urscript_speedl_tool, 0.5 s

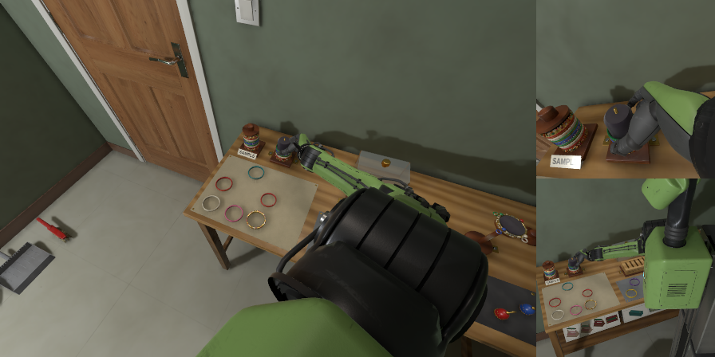R 71 663 648, -62 67 41, 55 0 83, 49, tips 15 3 125, 15 90 126, 7 44 74, -10 40 66. Base. Head -46 54. Camera 735, 0 80 59, 100 0 0

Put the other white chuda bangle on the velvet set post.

speedl(in_tool([-0.035, -0.037, -0.089, 0.33, 0.00, -0.31]), a=5)
rq_move(118)
set_thumb([0.000, -0.002, 0.000])
set_index([0.000, 0.004, 0.000])
set_middle([0.000, 0.000, 0.000])
set_ring([0.000, 0.000, 0.000])
set_base([0.000, 0.000, 0.000])
set_head([0.00, 0.00])
